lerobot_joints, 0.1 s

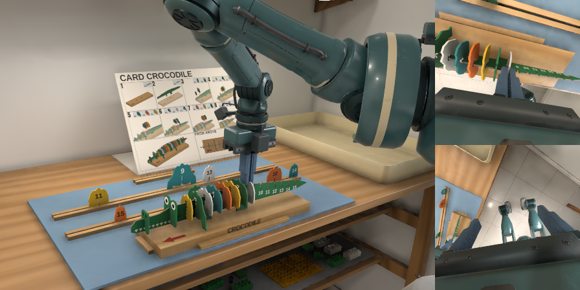R joints 118 7 -90 81 -63 97 -104, 415 39 329, 0 0 -100, 0 -100 0, 110. L joints 37 124 -65 136 93 -55 66, 206 444 103, 1 1 -100, 75 -66 0, 2. Torso joints 372. Base. Camera -684 311 469, 93 21 -31, 24 -97 4
{"right_j1.pos": 117.8, "right_j2.pos": 6.6, "right_j3.pos": -90.4, "right_j4.pos": 80.7, "right_j5.pos": -63.1, "right_j6.pos": 97.0, "right_j7.pos": -104.2, "right_grip.pos": 100, "left_j1.pos": 37.0, "left_j2.pos": 124.1, "left_j3.pos": -65.3, "left_j4.pos": 136.1, "left_j5.pos": 93.2, "left_j6.pos": -55.4, "left_j7.pos": 66.4, "left_grip.pos": 2, "t1.pos": 372.3, "forward.pos": 0.0, "left.pos": 0.0, "turn_left.pos": 0.0}

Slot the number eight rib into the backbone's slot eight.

{"right_j1.pos": 117.8, "right_j2.pos": 6.6, "right_j3.pos": -90.4, "right_j4.pos": 80.7, "right_j5.pos": -63.1, "right_j6.pos": 97.0, "right_j7.pos": -104.2, "right_grip.pos": 100, "left_j1.pos": 37.0, "left_j2.pos": 124.1, "left_j3.pos": -65.3, "left_j4.pos": 136.1, "left_j5.pos": 93.2, "left_j6.pos": -55.3, "left_j7.pos": 66.4, "left_grip.pos": 16, "t1.pos": 372.3, "forward.pos": 0.0, "left.pos": 0.0, "turn_left.pos": 0.0}
